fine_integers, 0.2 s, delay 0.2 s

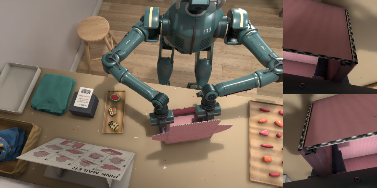R 564 -123 22, 36 8 -93, -23 97 0, 10. L 511 96 23, 39 10 -91, -22 98 1, 10. Base. Camera 892 -121 1114, -43 -11 -90, -10 99 -7
56401,-12309,2151,-3147,27451,580,963,51098,9558,2279,-2919,27116,828,951,0,0,0

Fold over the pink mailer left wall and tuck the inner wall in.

55211,-10938,2700,-306,27451,93,855,54275,11469,2595,18,27144,304,777,3,5,1
